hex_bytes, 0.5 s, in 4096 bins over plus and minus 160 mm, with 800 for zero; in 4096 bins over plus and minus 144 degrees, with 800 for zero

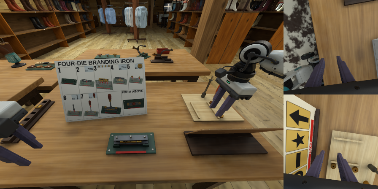R 347 357 327, -1 100 0, 0 0 100, 40. L -348 345 133, 0 100 0, -2 0 100, 38. Base. Head -9 39. Camera 443, 0 63 78, 100 0 0

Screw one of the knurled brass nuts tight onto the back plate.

4E48E194F800800800AF6800800800800800800B3C800800800800800
